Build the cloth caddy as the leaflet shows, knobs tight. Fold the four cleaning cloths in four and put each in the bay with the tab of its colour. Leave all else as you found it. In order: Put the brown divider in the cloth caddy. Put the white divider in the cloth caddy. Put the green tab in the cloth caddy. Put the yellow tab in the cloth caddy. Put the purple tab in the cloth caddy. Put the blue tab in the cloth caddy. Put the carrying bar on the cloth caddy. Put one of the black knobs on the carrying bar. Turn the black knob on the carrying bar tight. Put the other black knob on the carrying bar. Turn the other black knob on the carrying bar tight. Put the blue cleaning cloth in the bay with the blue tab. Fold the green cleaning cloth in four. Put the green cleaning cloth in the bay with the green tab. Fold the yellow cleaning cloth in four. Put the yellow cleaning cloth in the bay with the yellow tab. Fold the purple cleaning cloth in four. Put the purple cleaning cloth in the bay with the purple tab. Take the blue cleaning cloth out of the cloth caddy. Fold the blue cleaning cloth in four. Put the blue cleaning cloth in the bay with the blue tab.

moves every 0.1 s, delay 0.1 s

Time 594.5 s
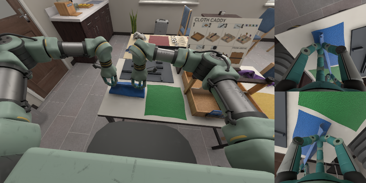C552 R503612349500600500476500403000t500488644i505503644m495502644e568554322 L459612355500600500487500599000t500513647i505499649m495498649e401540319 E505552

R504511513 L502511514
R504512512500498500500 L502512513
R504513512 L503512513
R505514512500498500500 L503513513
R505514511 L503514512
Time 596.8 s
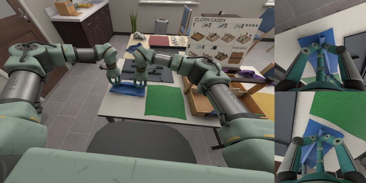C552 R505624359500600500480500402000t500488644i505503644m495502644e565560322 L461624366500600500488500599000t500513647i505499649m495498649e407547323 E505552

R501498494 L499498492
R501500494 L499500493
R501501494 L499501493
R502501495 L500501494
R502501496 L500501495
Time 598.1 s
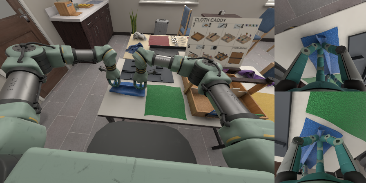C552 R505624357500600500480500402000t500488644i505503644m495502644e566561322 L461624363500600500488500599000t500513647i505499649m495498648e405547322 E505552

Rt500494502i510506502m490507502 L500498499t500505499i510493498m489493498
Rt500494502i512507502m488507502 Li511493499m488493499
Ri507504502m492505502 Lt500505501i509495501m491495501
Rt500499501m497502501 Lt500501501i504498501m496498501
Li501500501m500500501
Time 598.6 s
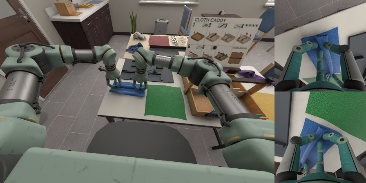C552 R505624357500600500480500402021t500482646i516509646m484509647e566561322 L460624363500600500489500599021t500518646i516491646m484491646e405547322 E505552

Rt500493500i507504500m494503500 L501498499t500508500i506496500m494497500
R501498500 L501498500t500508500i506496500
hold
hold
Rt500499500m499501500
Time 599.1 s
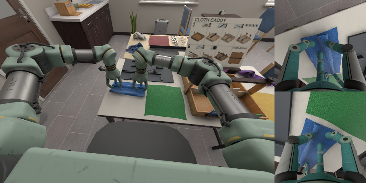C552 R505624357500600500480500402036t500474647i523513647m478513647e566561322 L461624363500600500489500599036t500526647i522487646m478487646e406547322 E505552

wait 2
L501499499
R501498500t500498500i501501500m499501500 L501498500t500501500i501499500m498499500
R501497502 L501497502
R501495504t500495500i504502500m496502500 L501495504t500505500i504498500m496497500
R501493507 L502493507
R502491508t500495500i505503500m494503500 L502491508t500506500i505497500m495497500
R502489508 L502488508i504498500
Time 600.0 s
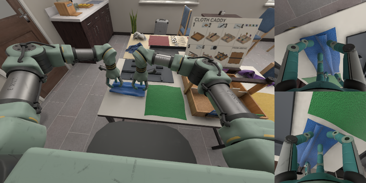C552 R505624358500600500480500402043t500470647i526515647m475515647e565560322 L461624365500600500489500599043t500530647i525485647m475485646e406547323 E505552

R502486507t500496500i504502500m496502500 L502486507t500504500i504498500m496498500
R501484505i502501500 L501483505
R501482503t500497500i502502500m498502500 L501482503t500503500i503499500m497499500
R501481501i502501500m498501500 L501481502i502499500
R501481500t500498500i502501500m498501500 L501482501t500502500i502499500m498499500
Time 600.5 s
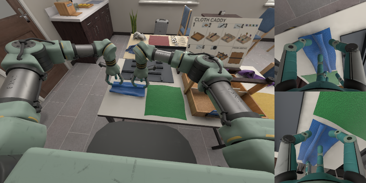C552 R505619361500600500480500402054t500465647i530517647m470517647e564557322 L461619368500600500489500599054t500535647i530483647m470483646e408544323 E505552

R501483500 L501482500
R501485500t500499500i501501500m499501500 L501484500t500501500i501499500m499499500
R501487500t500499500i501501500 L501487500
R501490500 L501490499
hold
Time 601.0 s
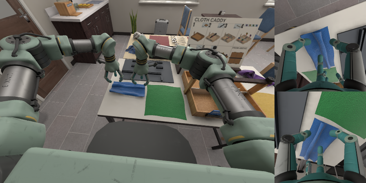C552 R505613362500600500480500402059t500462647i532519647m468519647e564552323 L461613368500600500489500599059t500538647i532481647m468481646e408540323 E505552

hold
hold
hold
R500501498502499500500 L501501498502502500500
R499504497503498500500 L502504496503504500500
R497509495506497500500 L502509493506508500500
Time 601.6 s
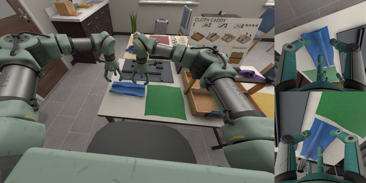C552 R505612362500600500480500402059t500462647i533519647m468519647e564552323 L461612368500600501489499599059t500538647i532481647m467481646e408540323 E505552

R495514494509497499500 L503513490508511501500
R493519493511496499500 L503518488511514501500
R492521493513495499500 L503520486512516501500
R493521494511496499500 L503520488510514500500
R495519494 L503519490508511500500
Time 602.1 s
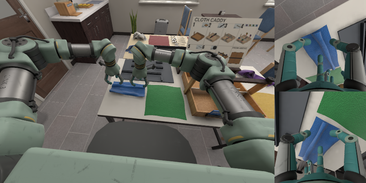C552 R503618361501599513485513402059t500462647i533519647m468519647e565557322 L462618365500599512505488599059t500538647i532481647m467481646e403544321 E505552

R498516496 L503516493
R500514498502499500500 L503515496
R501512500 L502512499
R502509503 L502509503
R502504507 L502505507
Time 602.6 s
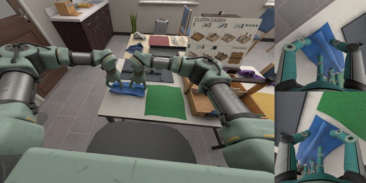C552 R502625360502598517487517402059t500462647i533519647m468519647e566561322 L463624364501598517512483598059t500538647i532481647m467481646e403547321 E505552

R502501510 L503502510
R502500512 L503500513
R503499513 L503499514
R503499513 L503498514
R503498513 L503498514
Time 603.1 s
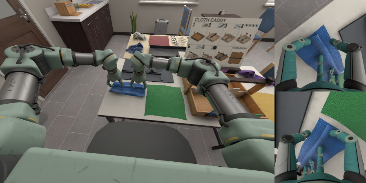C552 R502626364502598517487517402059t500462647i533519647m468519647e564561322 L463626368501598517512483598059t500538647i532481647m467481646e405548322 E505552

R503498513 L503498514
R503498513 L502498514
R503498513 L502498514
R503498513 L503498514
R502499513 L503499514
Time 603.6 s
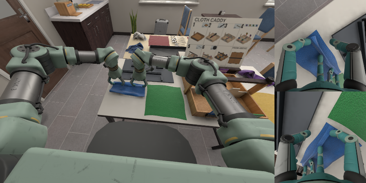C552 R503626369501598517487517402059t500462647i533519647m468519647e562561322 L464626374501598517512483598059t500538647i532481647m467481646e408548323 E505552

R503499513 L503499514
R503499513 L502499514
R503498513 L503498514
R502496512 L503497514
R502493512 L503494513
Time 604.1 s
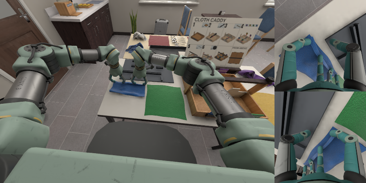C552 R504626375501598517487517402059t500462647i533519647m468519647e559560323 L464626380502598517512483598059t500538647i532481647m467481646e412549325 E505552

R502486510 L502488511
R502480508 L502481509
R502476506 L502476507
R502476504 L501475506
R501480503 L501478504
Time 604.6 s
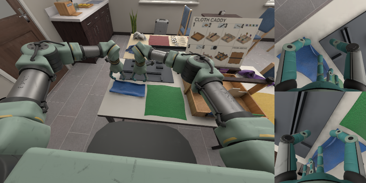C553 R503623375502598517487517402059t500462647i533519647m468519647e556558319 L464623381502598517512483598059t500538647i532481647m467481646e414548323 E505552

R501484502 L501483503
R501490501 L501488501
hold
hold
hold
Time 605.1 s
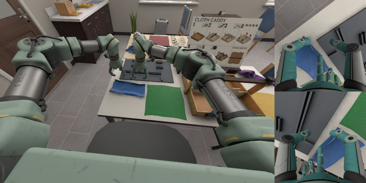C552 R504616380501598517487517402059t500462647i533519647m468519647e556554323 L465616386502598517512483598059t500538647i532481647m467481646e415544326 E505552

hold
hold
hold
R501498498
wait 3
R504498496499501500500 L500498497499503500500
R506496495499503500500 L499498496499506500500
R510494492498506501500 L497497494498511501500
R513493491498509501500e509502500 L496496492497516502500
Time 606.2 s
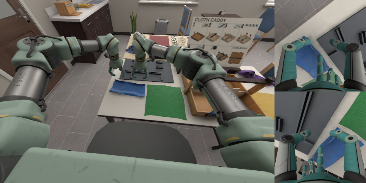C552 R505615380502599517486517402059t500462647i533519647m468519647e558553323 L465616385502599517515483597059t500538647i532481647m467481646e414544326 E505552

R516491488497513502500 L495495491496520502500
R519490487497515502500 L494494489495523503500
R521489485496517502500 L494493489495524503500
R523488485496518502500 L494493488495525503500
R523488484495518502500 L494494488495525503500
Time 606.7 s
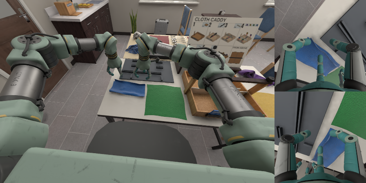C552 R511612376502599513469513406059t500462647i533519647m468519647e565552323 L463614382503599511541489591059t500538647i532481647m467481646e413541325 E505552

R524488484495518502500 L494494488494525503500
R524488484495518502500 L493494488494525503500
R524488484495518502500 L494494488494525502500
R524488484495519502500 L494496488495526502500
R524488484496518502500 L495499487496526502500
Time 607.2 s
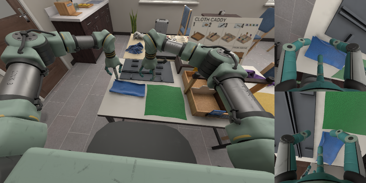C552 R520608370502600506447506415059t500462647i533519647m468519647e574550321 L460612378501600503568497573059t500538647i532481647m467481646e412538324 E505552

R523488484496518502500 L495502487498526501500
R522489484496518502500 L496503486499526501500
R520489485496519502500 L496505486500526500500
R518490485498519501500 L496506486500526500500
R517491486499519500500 L496507486500526500500
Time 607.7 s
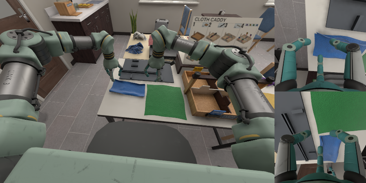C552 R527605365500600501430501428059t500462647i533519647m468519647e581550319 L458613373500600500587500549059t500538647i532481647m467481646e410538324 E505552

R515492486500519500500 L497507486500526500500
R515493487500519500500 L497507486500525500500
R514493487500519500500 L497507486500525500500
R515493487500519500500 L497507486500525500500
R514492487499519500500 L497507486500525500500
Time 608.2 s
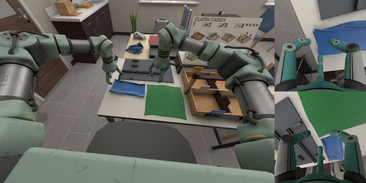C552 R533602361500600501415500448059t500462647i533519647m468519647e588550317 L457616369500600500598500517059t500538647i532481647m467481646e407538322 E505552

R514492487499519500500 L497509488500522500500
R514492487500519500500 L498510489500518500500
R514493487500519500500 L499513492500512500500
R514493487500519500500 L500515495
R514493487500518500500 L500516497
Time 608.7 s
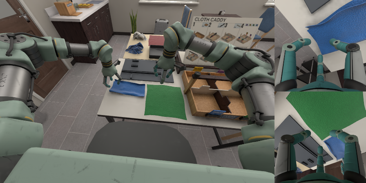C552 R538599356500600500404500473059t500462647i533519647m468519647e595550314 L456621365500600500599500489059t500538647i532481647m467481646e404540321 E505552

R513493487500518500500e511506494 L500516498e504509503
R512493488500516500500 L500514499
R510494490500515500500 L500510499
R508495491500511500500 L500507499
R506496493500508500500 L500505499
